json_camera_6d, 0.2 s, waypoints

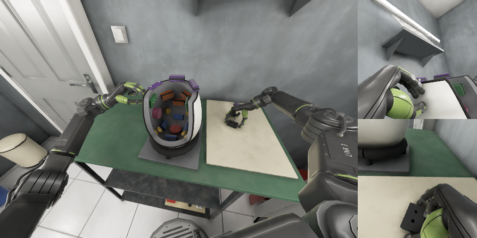R 306 24 673, -26 92 30, -83 -37 41, 41, tips 15 9 124, 15 85 125, 6 43 74, -10 40 66, -21 39 59. L -150 -88 490, 95 26 19, -30 91 29, 12, tips 15 -33 124, 24 -60 126, 6 -60 125, -10 -40 66, -21 -39 59. Base. Camera 500, 0 -73 -68
{"right": {"position": [0.306, 0.024, 0.673], "rotation": [-0.487, 0.144, -0.861, -0.833, -0.373, 0.409], "gripper": 0.041, "thumb": [0.015, 0.009, 0.124], "index": [0.015, 0.085, 0.125], "middle": [0.006, 0.043, 0.074], "ring": [-0.010, 0.040, 0.066], "little": [-0.021, 0.039, 0.059]}, "left": {"position": [-0.150, -0.088, 0.490], "rotation": [0.099, 0.332, -0.938, -0.304, 0.908, 0.289], "gripper": 0.012, "thumb": [0.015, -0.033, 0.124], "index": [0.024, -0.060, 0.126], "middle": [0.006, -0.060, 0.125], "ring": [-0.010, -0.040, 0.066], "little": [-0.021, -0.039, 0.059]}, "base": [0.000, 0.000, 0.000]}

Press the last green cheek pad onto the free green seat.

{"right": {"position": [0.305, 0.024, 0.674], "rotation": [-0.493, 0.136, -0.860, -0.831, -0.366, 0.418], "gripper": 0.031, "thumb": [0.015, 0.016, 0.124], "index": [0.015, 0.080, 0.125], "middle": [0.006, 0.044, 0.075], "ring": [-0.010, 0.040, 0.066], "little": [-0.021, 0.039, 0.059]}, "left": {"position": [-0.150, -0.088, 0.489], "rotation": [0.103, 0.325, -0.940, -0.310, 0.908, 0.281], "gripper": 0.012, "thumb": [0.015, -0.033, 0.124], "index": [0.024, -0.061, 0.125], "middle": [0.006, -0.060, 0.125], "ring": [-0.010, -0.040, 0.067], "little": [-0.021, -0.039, 0.059]}, "base": [0.000, 0.000, 0.000]}
